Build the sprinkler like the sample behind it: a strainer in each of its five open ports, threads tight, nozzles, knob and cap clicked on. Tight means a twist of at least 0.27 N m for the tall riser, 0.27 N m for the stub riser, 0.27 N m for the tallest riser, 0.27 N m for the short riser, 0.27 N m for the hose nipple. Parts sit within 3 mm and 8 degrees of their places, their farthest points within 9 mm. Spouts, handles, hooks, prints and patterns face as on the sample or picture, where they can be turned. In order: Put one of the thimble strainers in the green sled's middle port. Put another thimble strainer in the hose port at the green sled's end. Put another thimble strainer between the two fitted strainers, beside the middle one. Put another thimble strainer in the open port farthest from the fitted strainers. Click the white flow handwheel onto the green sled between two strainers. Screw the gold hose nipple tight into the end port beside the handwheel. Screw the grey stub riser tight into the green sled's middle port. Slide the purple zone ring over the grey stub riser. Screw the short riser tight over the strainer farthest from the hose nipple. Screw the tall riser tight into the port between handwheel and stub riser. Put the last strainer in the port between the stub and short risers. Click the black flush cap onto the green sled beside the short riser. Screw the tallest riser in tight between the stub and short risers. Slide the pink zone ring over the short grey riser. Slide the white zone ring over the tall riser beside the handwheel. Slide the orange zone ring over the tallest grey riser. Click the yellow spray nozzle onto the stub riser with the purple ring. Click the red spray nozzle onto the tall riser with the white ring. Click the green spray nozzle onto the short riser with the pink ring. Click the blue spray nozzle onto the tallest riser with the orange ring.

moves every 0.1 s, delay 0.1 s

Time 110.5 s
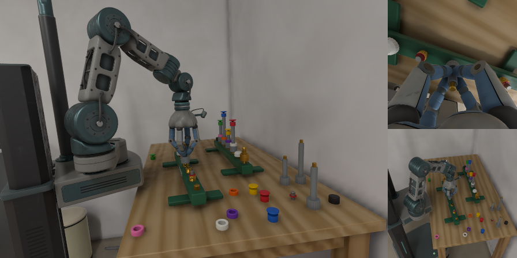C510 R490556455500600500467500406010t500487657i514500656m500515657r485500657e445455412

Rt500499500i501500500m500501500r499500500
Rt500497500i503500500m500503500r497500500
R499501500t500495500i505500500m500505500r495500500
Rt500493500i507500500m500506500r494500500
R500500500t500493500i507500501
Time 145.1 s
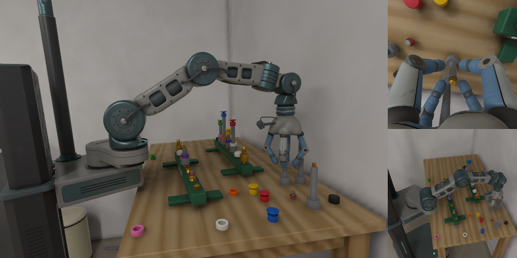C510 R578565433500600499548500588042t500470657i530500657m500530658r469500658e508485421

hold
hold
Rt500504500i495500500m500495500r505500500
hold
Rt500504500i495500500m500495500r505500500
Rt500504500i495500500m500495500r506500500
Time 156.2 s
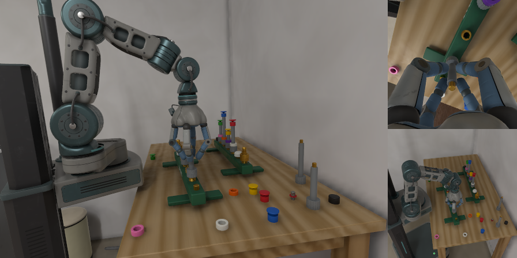C510 R498550418500600500600500498026t500478657i523500657m500523657r477500657e435453401

R500500500500445500500
R500500500499445500500
R500500500499445500500
R500500501500445500500
R500500500500445500500
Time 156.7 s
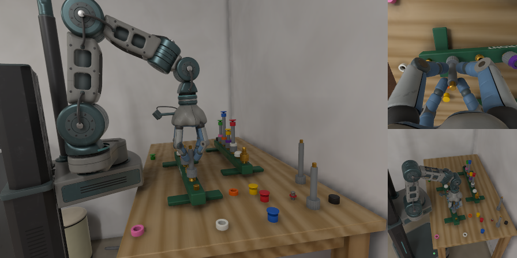C510 R498550418500600500544500590026t500478657i523500657m500523657r477500657e436452400

R500500500500445500500
R500500500500445500500
R500500500499445500500
R500500500499445500500
R500500501500445500500
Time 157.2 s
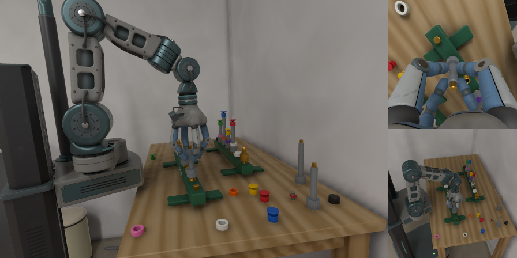C510 R498550418500600500454500589026t500478657i523500657m500523657r477500657e436452400

R500500500500445500500t500504500i495500500m500495500r504500500
R499500500500445500500
R500500500500449500500t500504500i495500500m500495500r504500500
R500500500500468500500t500504500i495500500m500495500r505500500
R500500500500493500500t500504500i495500500m500495500
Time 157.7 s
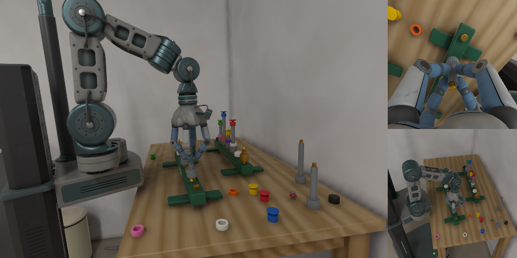C510 R498550418500600500400500507018t500482657i518500658m500519658r481500657e436452400

R500500500500522500500t500504500i497500500m500500499r505500500
R500500500500544500500t500505498i491500496m500491496r508500497
R500500500500554500500t500516490i474500483m500473483r525500484e498502503
R500500500500556500500t500525482i460500468m500459469r538500470
R500500501499556500500t500528479i457500463m500456463r542500463
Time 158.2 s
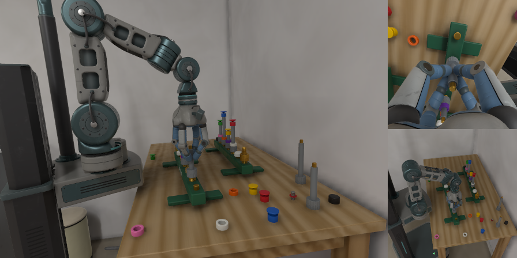C510 R497550418500600500419500559011t500486656i515500657m500516657r485500657e435452401

R500499501500555500500t500527481m500457464r541500465
R501499501500555500500i458500464
R501499501500555500500e500500499
R501499501500555500500
R501499501500556500500
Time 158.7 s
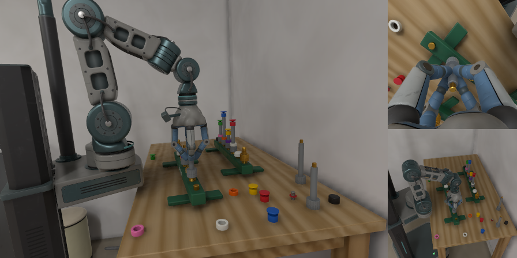C510 R497550418500600500499500600010t500487656i514500657m500516657r485500657e435452401

R501499501499556500500
R501499501499555499500
R502499501500555499500e500501499
R502499501500556500500
R502499500500556500500
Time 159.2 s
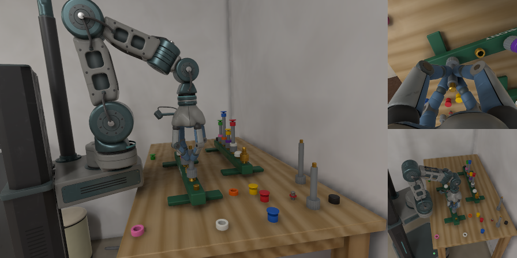C510 R497550418500600500586500551010t500487656i514500657m500515657r485500657e435453402

R502499500500556500500
R502499500500556499500e505494494
R502499500500555499500e505496493
R501499500500557499500e501499498
R501499500500557500500e499501500
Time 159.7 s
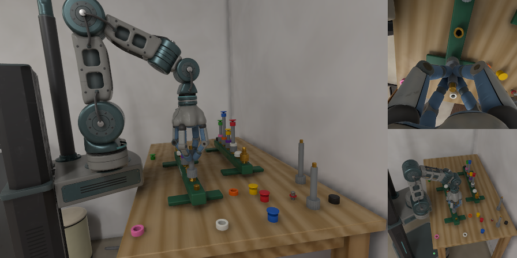C510 R497551419500600500587500451010t500487656i514500657m500516657r486500657e436452401

R501499499500556500500t500526482i458501464r541501465e500500500
R501499499500555500500e500500500
R500499499500555500500e499500500
R500499499500556500500e499499498
R500499499500556500500e497502501
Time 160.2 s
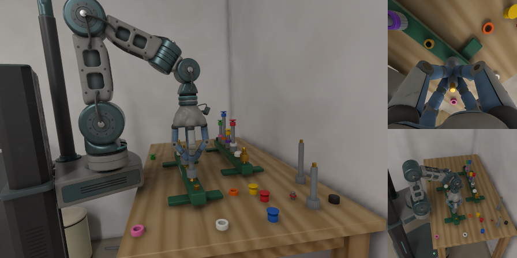C510 R498551419500600500501500400010t500487656i514500657m500516657r485500657e436452401

R500499499500556499500i458501464r541501464e499500499
R500499500500556500500e497501501
R499498500500552499500t500520488i466501475m500466476r534501475e500499499
R501498501500532500500t500507496i487500493m500487493r512500493e498502501
R500498500500511499500t500499500i501500500m500501500r499500500e500499499
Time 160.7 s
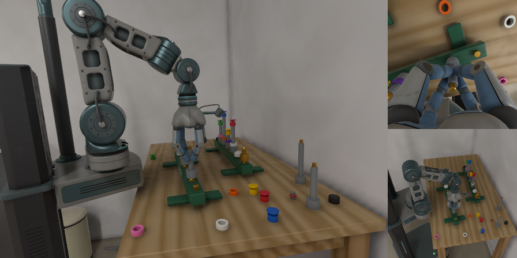C510 R497551418499600500415499448010t500487656i514500657m500516657r485500657e436452400

R501499501t500497500i503500500m500503500r497500500
Rt500495500i505500500m500504500r496500500e498502503
Rm500503499e499500500
Re500501500
Ri502500500r498500500e501499500
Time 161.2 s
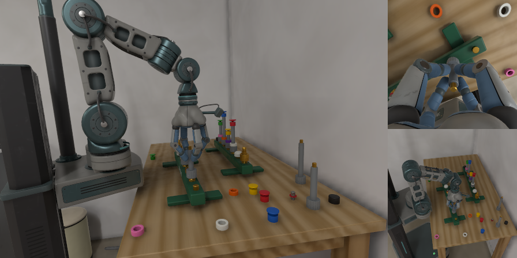C510 R498550419500600500410500456021t500481656i519500657m500522658r481500657e436452400

Rt500499500i502500500e500500500
Rt500498501i502500500m500501501r498500500e500500500
Rt500497501e500500500
Ri501500500e500500500
Rr499500500e500500500
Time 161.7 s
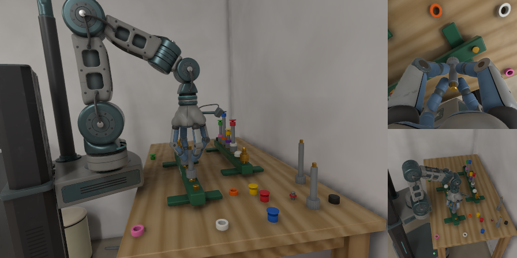C510 R497550418500600500410500456024t500479657i522500657m500522657r478500657e436452400

hold
hold
R500500500500477500500
R500500500500454500500
R500500500501445500500
R500500500501445500500
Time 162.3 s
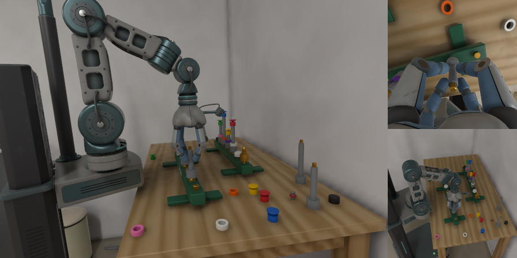C510 R498550418500600500430500429026t500478657i522500657m500523658r477500657e436452400

R500500500500445500500
R500500500500444500500
R500500500500444500500
R500500500500445500500
R500500500500445500500
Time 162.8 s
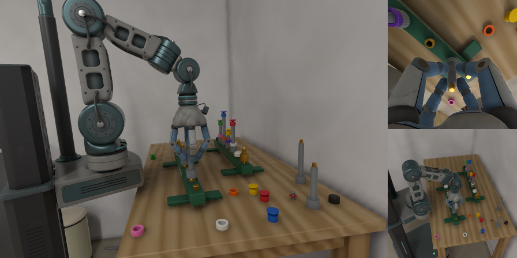C510 R498550418500600500527500404026t500478657i522500657m500523658r477500657e436452400

R500500500500444500500
R500500500500444500500
R500500500500445500500
R500500500499445500500
R500500500499445500500
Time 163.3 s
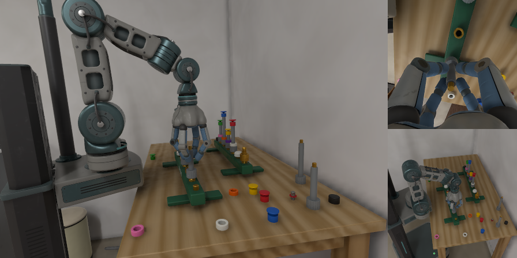C510 R498550418500600501597500475026t500478657i522500657m500523658r477500657e436452400

R500500500500444500500
R500500500500444500500
R500500500500445500500
R500500500500445500500
R500499500500445500500
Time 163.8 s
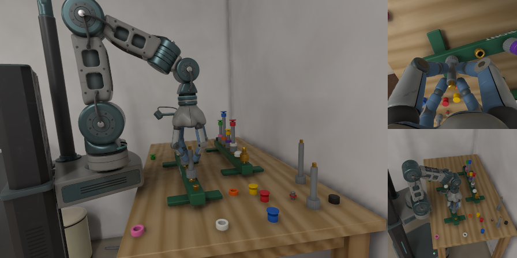C510 R498550418500600500563500578026t500478657i522500657m500523658r477500657e436452400

R500499500499444500500
R500500500499444500500
R500500501500445500500
R500500500500445500500
R500500500500444500500
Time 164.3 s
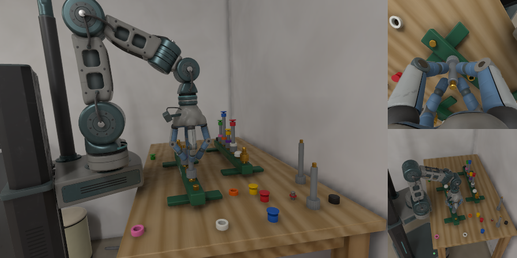C510 R498550418500600500464500593026t500478657i522500657m500523658r477500657e436452401

R500500500500444500500
R500500500500445500500t500504501i495500500m500494500r505500500
R500500500500445500500
R500500500500448500500t500505500i495500500m500494500
R500500500500468500500t500506500i495500500r505500500
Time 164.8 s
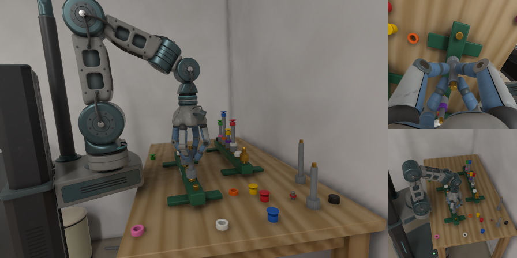C510 R498550418500600500403500526019t500480658i519500657m500519658r480500657e436452401

R500500500500493500500t500506500i499500500m500499499r505500500
R501500500500522499500t500505500i500500499r505500500
R500500500500544500500t500502498i497500498m500496498r501500499
R500500500500554500500t500512492i478500488m500477488r518500489
R500500500500555500500t500523484i463500475m500462474r533500476
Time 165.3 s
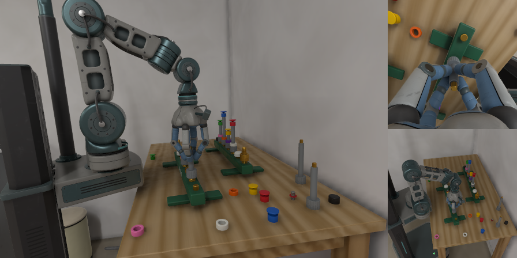C510 R498550418500600500405500531014t500486658i518500658m500519658r485500658e436452401

R500500500500555500500t500530479i455500464m500454463r541500466e501499498
R499499501500556500500
R499499501500556500500t500528480r539500467
R500499502500555500500i456500464
R500499502500555500500
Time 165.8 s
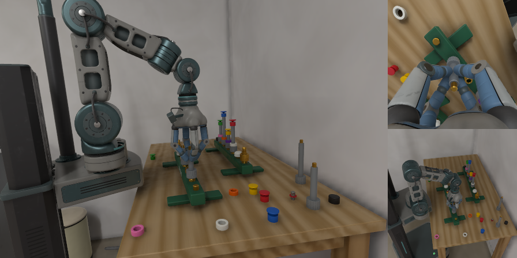C510 R498551418500600500479500598009t500487656i516500657m500516657r488500656e436452400

R500499503500555500500
R500499503500555500500
R501499503500555499500
R501499503500555499500
R502499503500556500500
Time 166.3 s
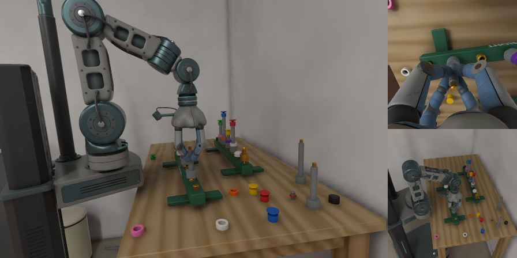C510 R497551418500600500574500567009t500487656i516500657m500516657r488500656e436452401

R502499503500556500500e503500498
R503499503500555500500m501456464
R501499502500555499500
R502499502500555500500m501456463
R502499502500556500500m501456463r539501467
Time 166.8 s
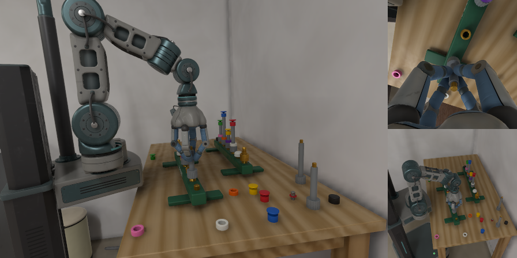C510 R497551418500600500595500470009t500488656i516500657m500516657r488500656e436452400

R502499501500556499500m501456463r539501467
R502499501500556499500i456501464m502456464
R502499500500556500500i456501464m502456463r539501467
R502499500500556500500t501528481i456501464m502456464
R502499499500556500500i456501464m502456463r539501467
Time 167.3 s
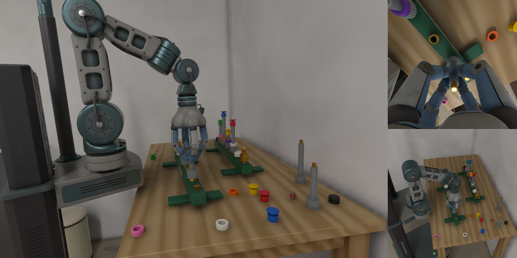C510 R497551419500600500511500401009t500488656i516500657m500516657r488500656e436452401

R502499499500556500500i456501463m502456463r539501467
R501499498500556500500m502456463r539501467
R501498498500556499500m502456463r539501467
R500498498500552499500t501522486i464501475m502464475r531501477
R500498498500532500500t500508496i487500493m501487493r512500494
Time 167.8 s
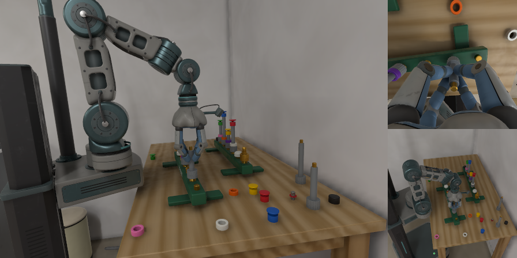C510 R498551419500600500426500432009t500488656i516500657m500516657r488500656e436452401

R500498498500512500500t500499500i501500500m500501500r499500500e502499497
Rt500497500i503500500m500503500r497500500
R499499498500500500500t500495500i505500500m500504500r495500500
Rt500493499i506500499m500506499r493500499
Rt500493500i503500500m500504500r493500500
